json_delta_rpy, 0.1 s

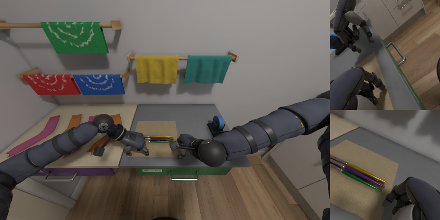R 411 -61 851, 3 29 -96, 100 -1 3, 20, tips 15 22 124, 15 71 126, 7 43 74, -10 41 66, -22 39 59. L 414 127 819, 0 -1 -100, 0 100 -1, 44, tips 15 -6 124, 15 -88 126, 6 -44 74, -10 -40 66, -21 -39 59. Base. Head 0 39. Camera 136 0 1316, 78 0 -63, 0 -100 0

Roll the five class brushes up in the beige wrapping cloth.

{"right": {"grip": 0.21}, "left": {"position": {"x": 0.0, "y": -0.2, "z": -1.7}, "rotation": {"roll": -0.3, "pitch": 0.0, "yaw": 0.0}}}
